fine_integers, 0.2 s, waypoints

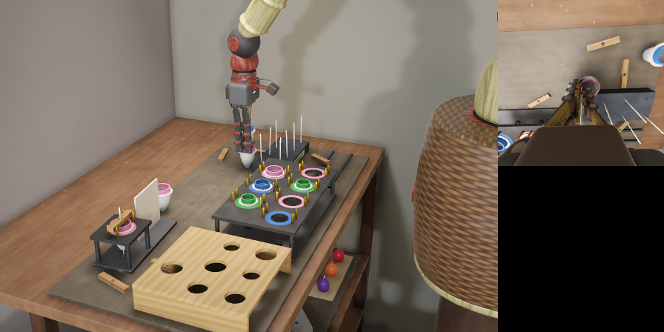R 673 -190 80, -1 1 -100, 0 -100 -1, 2. Base. Camera 89 1158 687, 36 -84 -41, -92 -39 0
67279,-18974,8005,-31365,-28,84,249,0,0,0

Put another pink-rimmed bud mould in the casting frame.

67290,-19008,9595,-31349,-69,63,0,37,-87,-7
